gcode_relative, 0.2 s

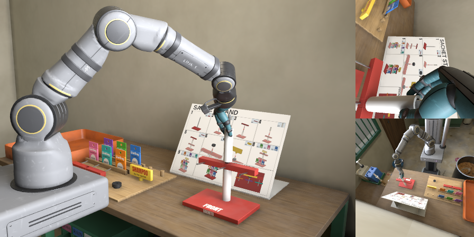R 552 -211 239, 31 -23 -92, 63 78 1, 20, tips 13 22 105, 18 54 106, 4 55 105. Base. Camera -361 -738 481, 77 61 -19, 62 -78 1

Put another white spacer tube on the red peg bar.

G91 G1 X-0.2 Y0.0 Z-2.5 A0.0 B0.0 C0.0 S5.0
